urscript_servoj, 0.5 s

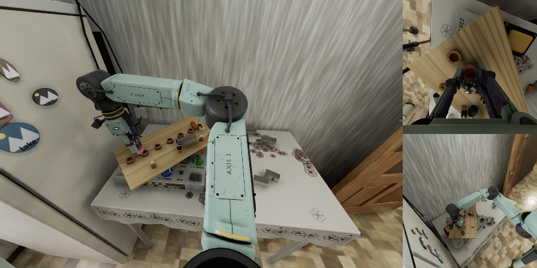R joints -8 116 -85 92 -68 99 -19, 517 418 194, 8 -7 -99, 86 51 3, 27. Torso joints 570. Base. Head 20 38. Camera 237 30 563, 74 27 -62, 34 -94 0
servoj([-0.1358, 2.0234, -1.4779, 1.6082, -1.1803, 1.7259, -0.3252])
rq_move(197)
set_torso([0.570])
set_base([0.000, 0.000, 0.0000])
set_head([0.3502, 0.6628])

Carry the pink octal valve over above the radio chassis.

servoj([-0.1240, 1.9920, -1.4301, 1.6599, -1.2051, 1.7533, -0.2654])
rq_move(219)
set_base([0.000, 0.000, 0.0002])
